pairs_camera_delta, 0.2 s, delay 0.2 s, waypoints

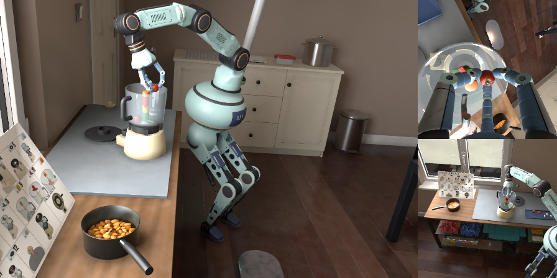R -211 -204 1463, 33 84 42, 58 16 -80, 24, tips 0 -20 146, 17 9 146, -18 10 146. Base. Camera 694, 9 -92 -39

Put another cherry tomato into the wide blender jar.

position x=-4 y=+43 z=+18 rotation rx=-0.4 ry=+0.2 rz=-0.2 grip=-14 thumb thumb_x=+0 thumb_y=+5 thumb_z=-2 index index_x=-7 index_y=-4 index_z=-3 middle middle_x=+7 middle_y=-4 middle_z=-3 | base forward=+0 left=+0 turn_left=+0.0
